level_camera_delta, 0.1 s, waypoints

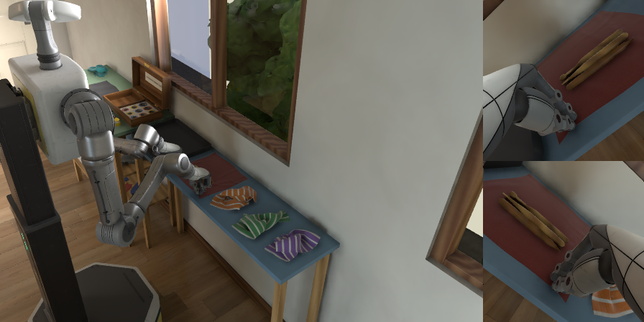R -147 1119 1433, 2 100 3, 72 -4 69, 0, tips 17 42 136, 26 53 135, 7 52 136, -11 43 71. L -264 1119 1590, 3 100 2, -85 4 -53, 0, tips 17 -42 136, 26 -51 135, 7 -51 136, -11 -44 71. Base. Camera 1137, 1 56 83, 100 -3 0

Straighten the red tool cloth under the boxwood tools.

R500502500499500501501t504531487i495486494m498487492r500500497 L500505500500500500500t504468486i495513494m499513492r500500495 B500500500
